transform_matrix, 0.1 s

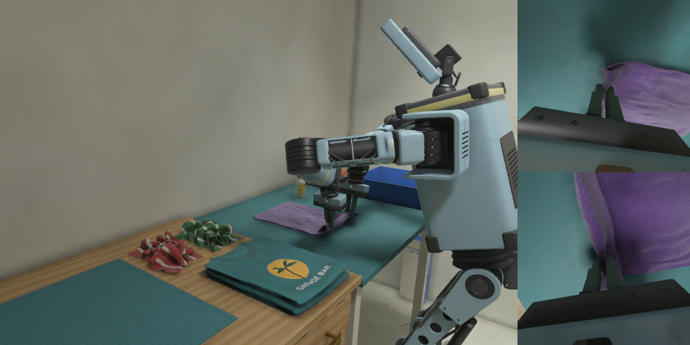R 396 -64 847, 2 19 -98, 100 -1 2, 11. L 392 103 848, 2 -20 -98, 100 1 1, 8. Base. Camera -267 1374 1381, 60 -76 -24, -78 -62 2
right matrix: 0.002 1.000 0.016 0.396 0.982 -0.005 0.188 -0.064 0.188 0.015 -0.982 0.847; gripper: 0.011
left matrix: -0.008 1.000 0.017 0.392 0.981 0.012 -0.196 0.103 -0.196 0.015 -0.980 0.848; gripper: 0.008
base: 0.000 0.000 0.000

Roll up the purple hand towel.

right matrix: 0.020 0.997 -0.080 0.401 0.982 -0.005 0.187 -0.064 0.186 -0.082 -0.979 0.859; gripper: 0.005
left matrix: -0.028 0.997 -0.079 0.397 0.980 0.012 -0.197 0.102 -0.196 -0.083 -0.977 0.860
